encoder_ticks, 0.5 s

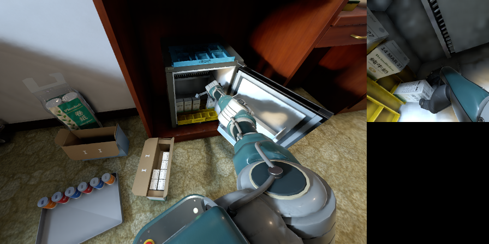R joints 52 40 -40 22 26 -32 11, 634 -620 283, -9 -39 -91, 93 -37 7, 38, tips 15 19 125, 24 72 126, 6 72 126, -10 43 56, -22 42 51. Torso joints 225. Base. Head -32 52. Camera 116 -43 939, 52 -32 -79, -53 -85 0
2641,2500,1588,2302,2342,1683,2177,38,15,19,125,24,72,126,6,72,126,-10,43,56,-22,42,51,225,0,0,2048,1684,2639

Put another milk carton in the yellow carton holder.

2641,2500,1587,2301,2341,1683,2177,55,15,12,125,24,81,126,6,81,126,-10,41,61,-21,40,56,225,0,0,2048,1685,2639
